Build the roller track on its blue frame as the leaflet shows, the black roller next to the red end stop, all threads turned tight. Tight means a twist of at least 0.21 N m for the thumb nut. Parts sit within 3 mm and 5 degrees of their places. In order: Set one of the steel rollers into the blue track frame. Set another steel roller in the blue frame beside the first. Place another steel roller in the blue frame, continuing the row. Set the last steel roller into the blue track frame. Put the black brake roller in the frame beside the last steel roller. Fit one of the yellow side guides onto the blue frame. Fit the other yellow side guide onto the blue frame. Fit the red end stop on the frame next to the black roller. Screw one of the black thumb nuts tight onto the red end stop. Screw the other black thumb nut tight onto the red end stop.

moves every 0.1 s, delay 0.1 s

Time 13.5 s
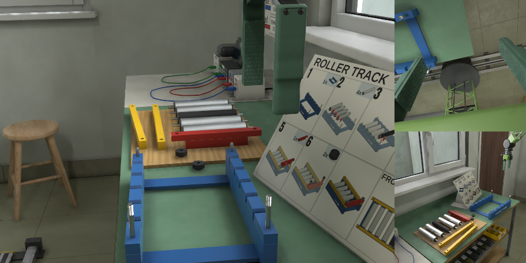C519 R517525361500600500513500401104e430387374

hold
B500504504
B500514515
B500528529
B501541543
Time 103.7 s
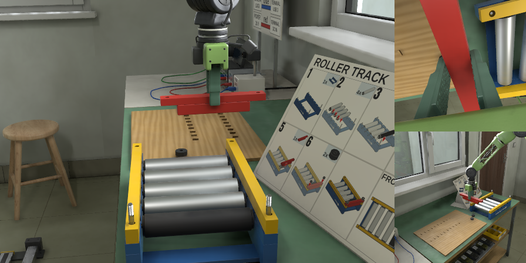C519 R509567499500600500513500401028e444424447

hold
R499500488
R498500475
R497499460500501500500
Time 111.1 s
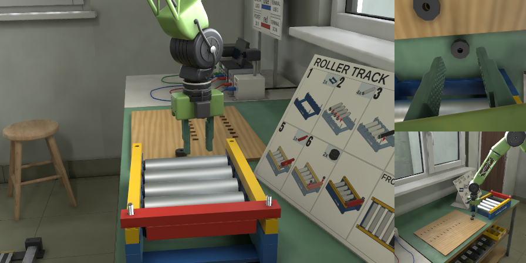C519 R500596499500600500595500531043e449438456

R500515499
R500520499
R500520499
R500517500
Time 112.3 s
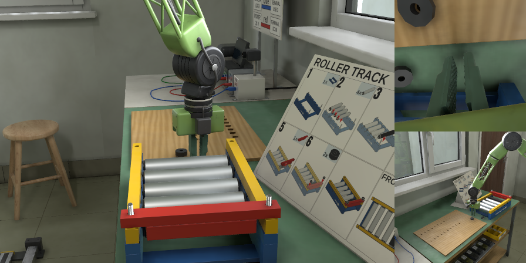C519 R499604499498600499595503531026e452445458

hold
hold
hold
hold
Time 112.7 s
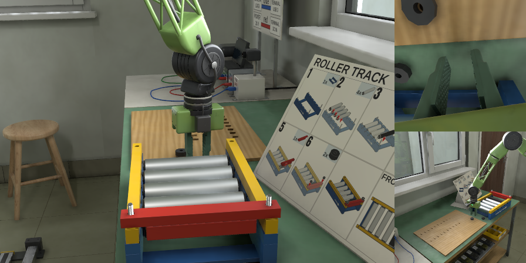C519 R499604499498600499595502531029e452444458

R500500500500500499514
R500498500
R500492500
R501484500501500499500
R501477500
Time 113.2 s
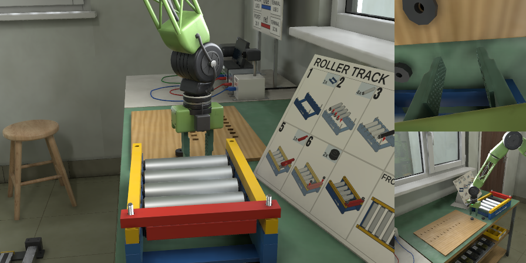C519 R499602499499600499595501531043e451442457

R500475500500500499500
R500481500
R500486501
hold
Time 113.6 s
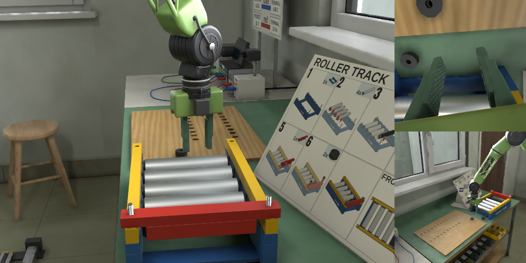C519 R499593499500600500595500531043e447436455

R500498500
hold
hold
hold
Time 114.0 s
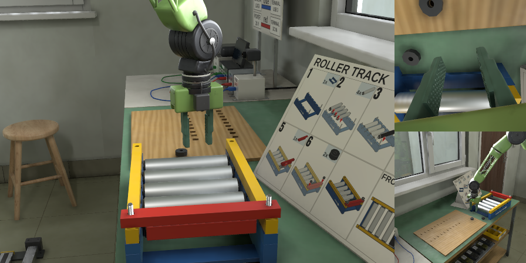C519 R500592499500600500595500531043e447435455

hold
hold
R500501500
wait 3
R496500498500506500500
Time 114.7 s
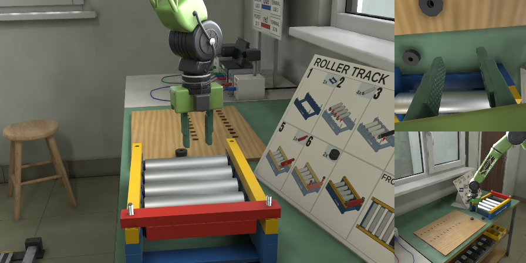C519 R500592499500600500595500531043e447435455

R491500496500514500500
R486500495500522500500
R483500494500528500500
R481500493500531500500
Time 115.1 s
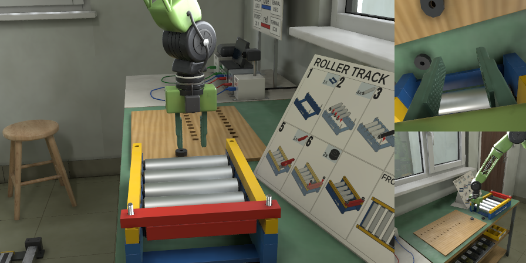C519 R494592497500600500600500501043e445433455

R479499493500532500500
R479500493500532500500
R480500492500532500500
R481501492500532500500
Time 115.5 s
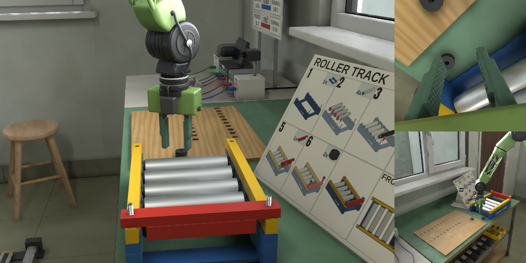C519 R486592494500600500589500455043e442429455

R481501493500531500500
R483502494500526500500
R487505495500520500500
R493510497500512501500
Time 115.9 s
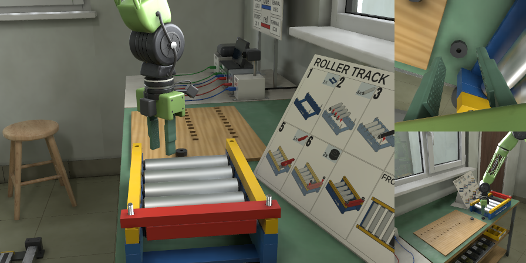C519 R479593491501600500566499425043e439427456

R497512500
R500508500
hold
hold
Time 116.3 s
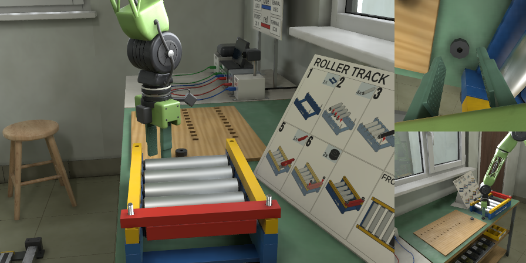C519 R478597491500600500563500422043e441429457

hold
R500507501
R500514501
R500520501
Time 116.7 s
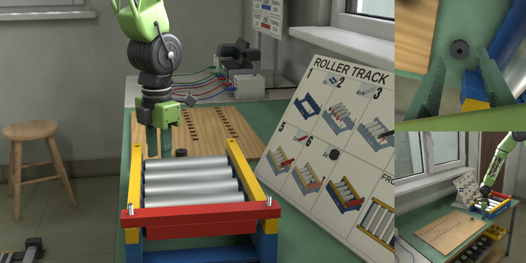C519 R478599491500600500563500422043e442432458

R499520500
R500516500
R500511500
R500506500
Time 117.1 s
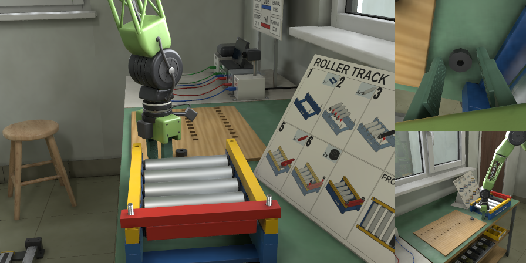C519 R478606491500600500563500422043e444437460

hold
hold
R500499500500500500460
R500500500500500500460
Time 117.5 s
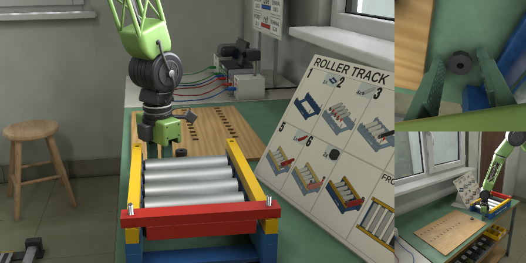C519 R478607491500600500563500422043e444437460

R500500500500500500460
R500500500500500500466
hold
hold
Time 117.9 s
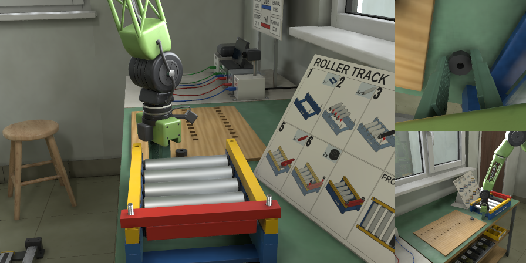C519 R478607491500600500563500422028e444437460

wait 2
R500489500
R500476499500499500500
R502462496500497500500
R505455492500493500500
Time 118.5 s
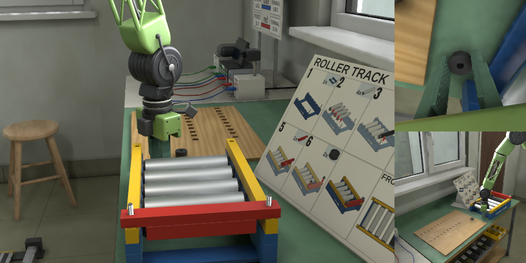C519 R478600491500600500564500423028e441430457

R509453484500487500500
R513455476500481500500
R518464468499476500500
R520471463499471500500
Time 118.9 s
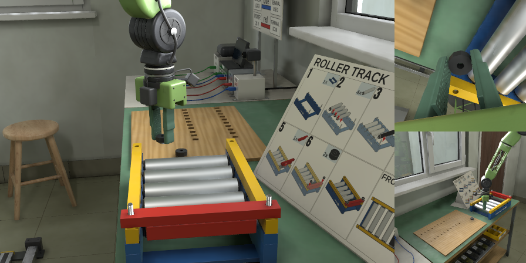C519 R482581483500600500579500439028e438416444

R522480460500468500500
R524486458500466500500
R524492458499466500500
R524495458499466500500
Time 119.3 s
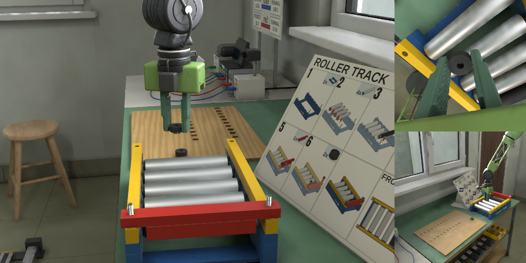C519 R492573466500600500598500482028e442411430

R524498458500466500500
R524500458500466500500
R523501458500466500500
R523500458500466500500
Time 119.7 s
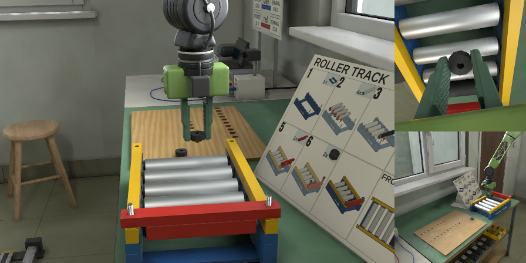C519 R502572448500600500595500532028e449411418

R524500457500466499500
R524500458500466499500
R523501458499466500500
R523501458499466500500
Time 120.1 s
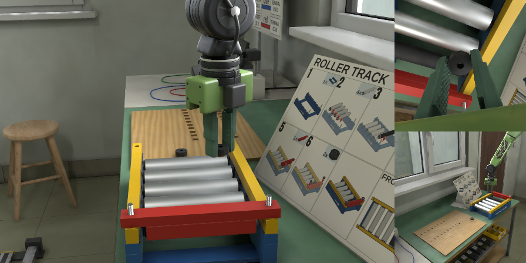C519 R512572430500600501568499573028e455412406

R523501458500466500500
R523501459500467500500
R521503463500470499500
R518504469500474499500
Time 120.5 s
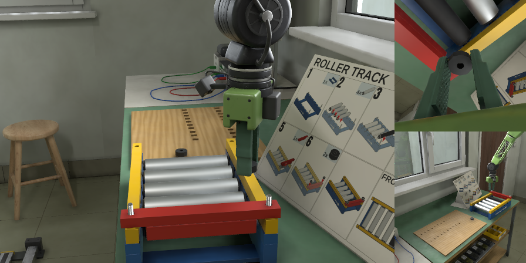C519 R522573412500600500525500597028e460414394

R512506479500483500500
R507508488500490500500
R502506495
hold
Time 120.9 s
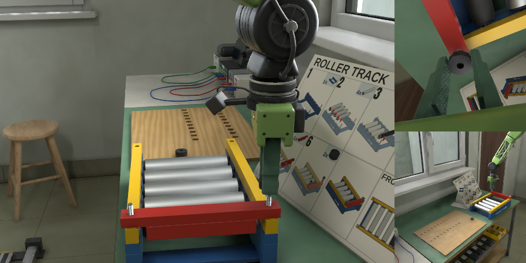C519 R526576404500600501502499600028e464416390

hold
hold
R501500501
hold
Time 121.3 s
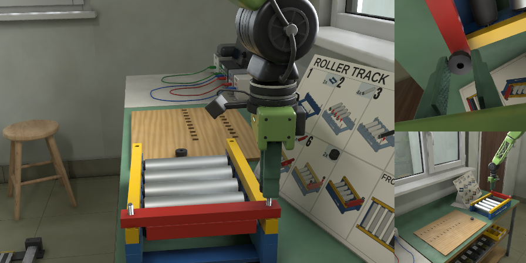C519 R526576404500600501502499600028e464416390

R500503501
R500506500
R500507500
R500506500
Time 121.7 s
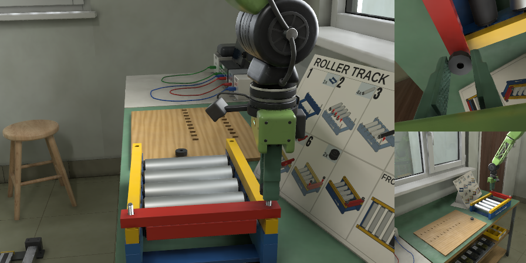C519 R526578404500600501503499600028e465417390

R500505500
R500505500
hold
hold
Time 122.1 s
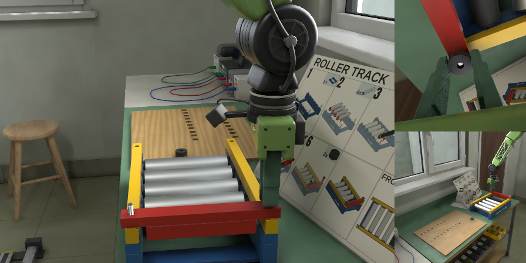C519 R526579404500600500503500600028e466418390

R500501501500517500500
R500501501500534500500
R500501501500541500500
R500501500500542500500
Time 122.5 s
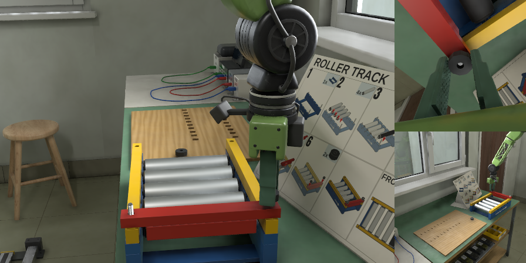C519 R526579404500600500540500592028e465418391

R500501500500542500500
R500501500500542500500
R500501501500542500500
R500501501500542500500
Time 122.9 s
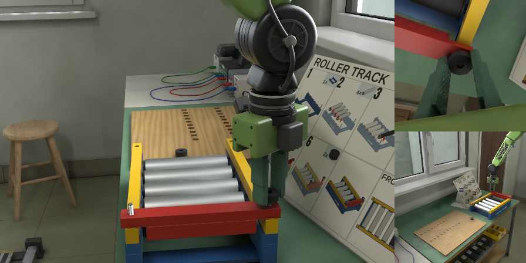C519 R526579404500600500586499551028e465418391

R500501500500541500500
R500501500500541500500
R500501500500542500500
R500501500500542500500
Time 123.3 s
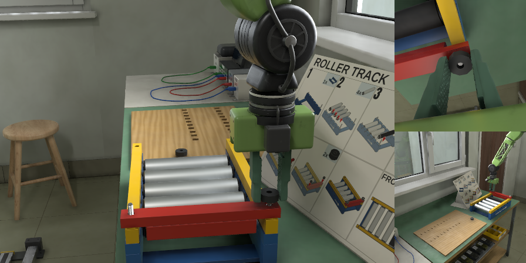C519 R526579404501600500600499492028e465418391

R500501500500541500500
R500501500500541500500
R500501500500542500500
R500501500500542500500
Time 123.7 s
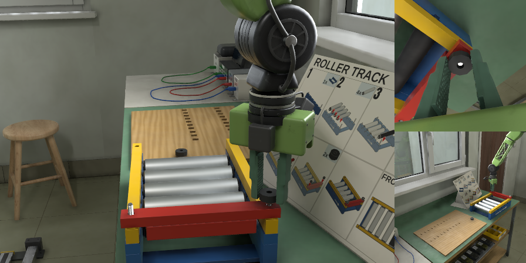C519 R526579404501600499577499436028e465418391

R500501500500541500500
R500501500500541500500
R500501500500542500500
R500501500501542500500
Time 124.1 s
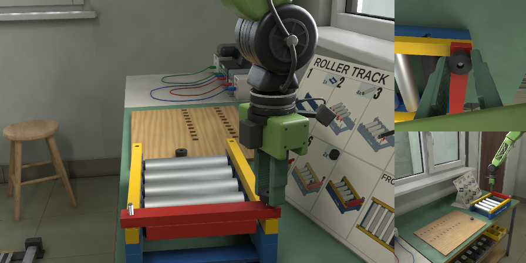C519 R526579404500600499526499403028e466418391

R500501500501541500500
R500501500500541500500
R500501500500542500500
R500501500500542500500
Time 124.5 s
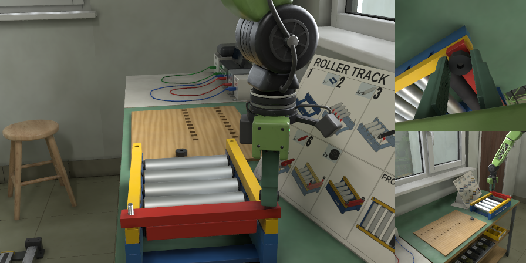C519 R526579404500600499466499406028e466419391

R500501500500541500500
R500501500500541500500
R500501500500542500500
R500501500500542500500
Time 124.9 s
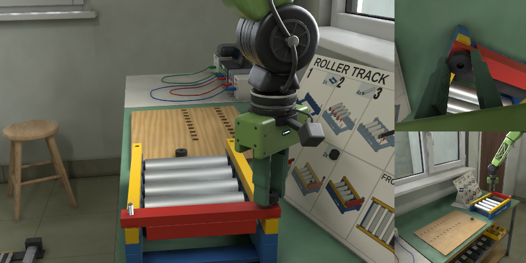C519 R526579404500600500418499443028e466419391

R500501500500542500500
R500501501500542500500
R500501501500541500500
R500501501500541500500
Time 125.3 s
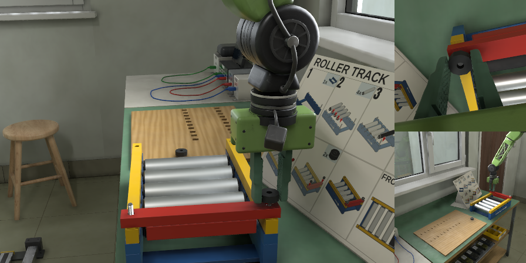C519 R526579404499600500400499501028e466419391

R500501500500542500500
R500501500500542500500
R500501501500542500500
R500501501500541500500
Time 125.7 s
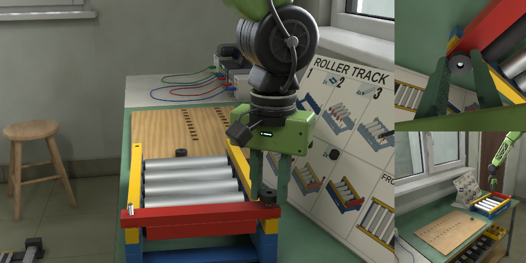C519 R526579404500600500419500558028e466419391

R500501501500541500500
R500501501500537500511
R500501501500522500500
hold
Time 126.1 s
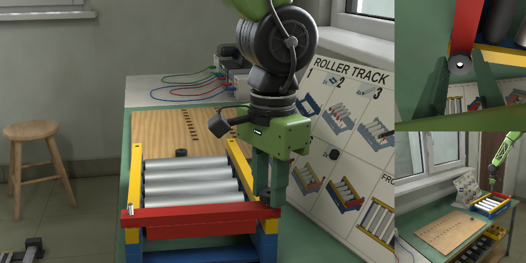C519 R526580404500600500456500590039e466419391

hold
R500500500500494500500
R500500500500479500500
R500500500500466500500
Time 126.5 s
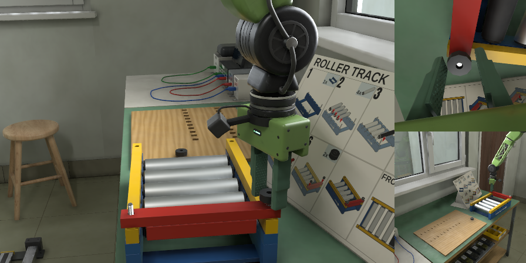C519 R526580404500600500445500584039e466419391

R500500500500460500500
R500500500500458500500
R500500500500458500500
R500500500500459500500
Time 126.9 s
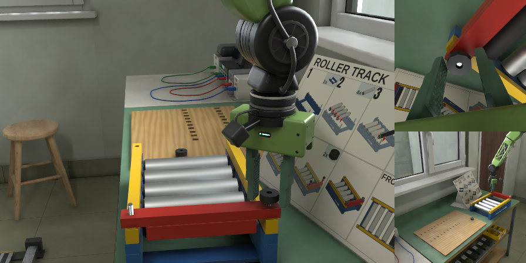C519 R526580404500600500407500537039e466419391

R500500500500459500500
R500500500500458500500
R500500500500458500500
R500500500500459500500
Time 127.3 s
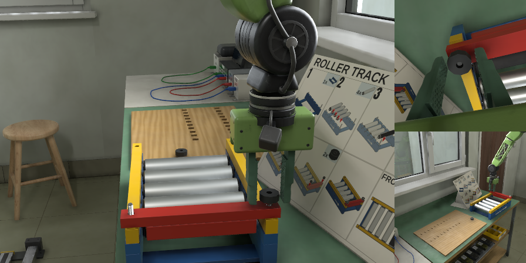C519 R526580404500600500403500477039e466419391

R500500500500459500500
R500500500500459500500
R500500500500459500500
R500500500500458500500
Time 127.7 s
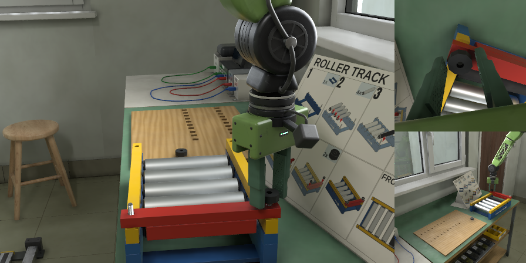C519 R526580404500600500433500426039e466419391

R500500499500458500500
R500500499500459501500
R500500500500459501500
R501500501500459500500
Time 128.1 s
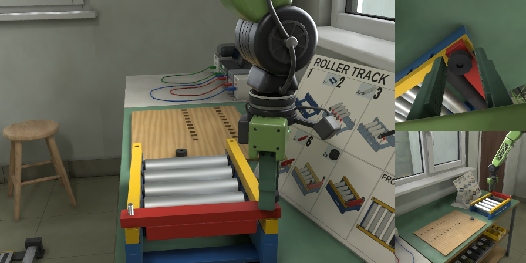C519 R526580404500600500489500401039e466419391

R500500500500458500500
R500500500500458500500
R500500500500459500500
R500500500500459500500
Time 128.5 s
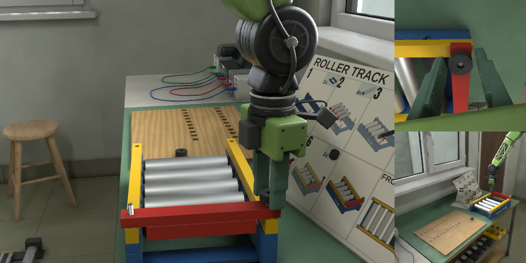C519 R526580404500600500548500412039e466419391

R500500500500459500500
R500500500500459500500
R500500500500458500500
R500500500500458500500
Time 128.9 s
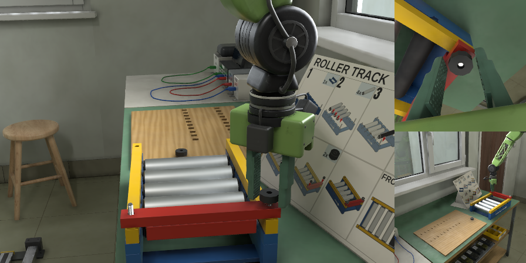C519 R526580404500600500590500456039e466419391

R500500500500459500500
R500500500500459500500
R500500500500459500500
R500500500500459500500
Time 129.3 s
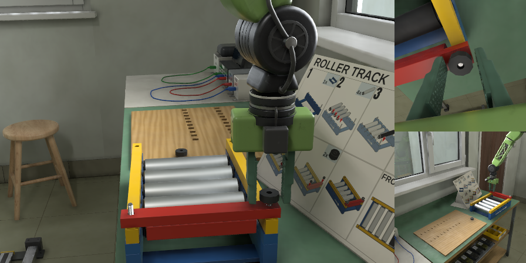C519 R526580404500600500599500515039e466419391

R500500500500458500500
R500500500500458500500
R500500500500459500500
R500500500500459500500
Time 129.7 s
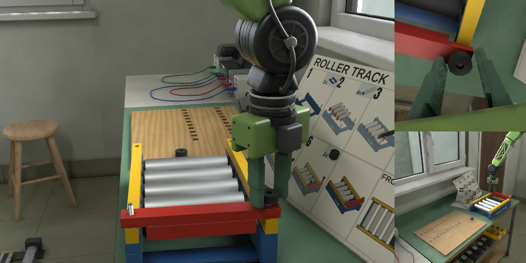C519 R526580404500600500572500570039e466419391

R500500500500459500500
R500500500500458500500
R500500500500458500500
R500500500500466500500
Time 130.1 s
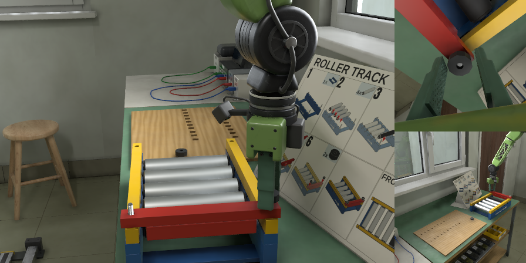C519 R526580404500600500518500598039e466419391

R500500500500483500500
hold
hold
R500500500500500500461
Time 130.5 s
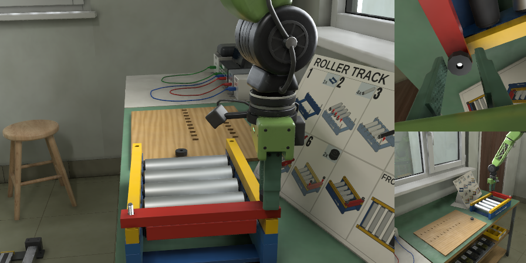C519 R526580404500600500503500600039e466419391

hold
hold
hold
R500500500500502500500
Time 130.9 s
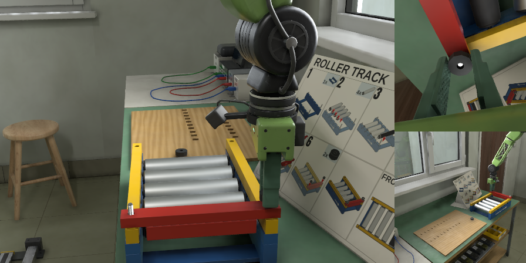C519 R526580404500600500503500600028e466419391

R500500500500515500500
R500500500500531500500
R500500500500540500500
R500500500500542500500
